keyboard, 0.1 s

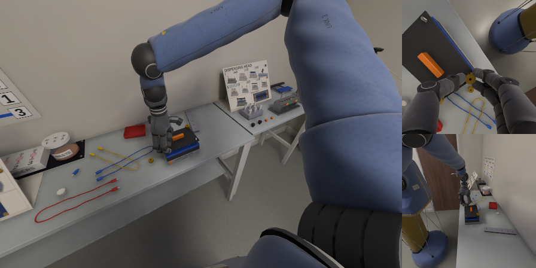R -153 472 451, 0 100 0, -19 0 -98, 13, tips 0 -18 177, 15 16 178, -15 17 178. Base. Camera 591, 0 66 75, 100 0 0

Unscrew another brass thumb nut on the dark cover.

> r1 s1 q11 x12
